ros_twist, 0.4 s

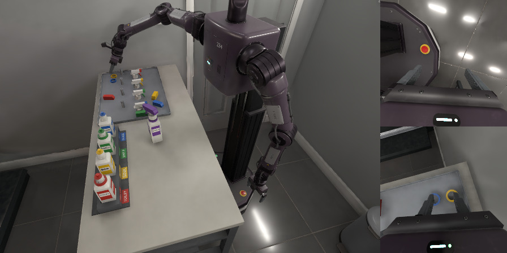R 502 -712 926, 44 -18 -88, -37 -93 0, 48. L -58 280 446, -1 0 -100, 0 100 0, 110. Base. Camera 579 693 1625, -31 -65 -69, -90 43 0

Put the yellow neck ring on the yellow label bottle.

right_twist: {linear: {x: -0.014, y: -0.061, z: -0.071}, angular: {x: 0.01, y: 0.00, z: 0.02}}
right_gripper: {position: 0.048}
left_twist: {linear: {x: 0.000, y: 0.000, z: 0.000}, angular: {x: 0.00, y: 0.00, z: 0.00}}
left_gripper: {position: 0.110}
cmd_vel: {linear: {x: 0.000, y: 0.000}, angular: {z: 0.000}}
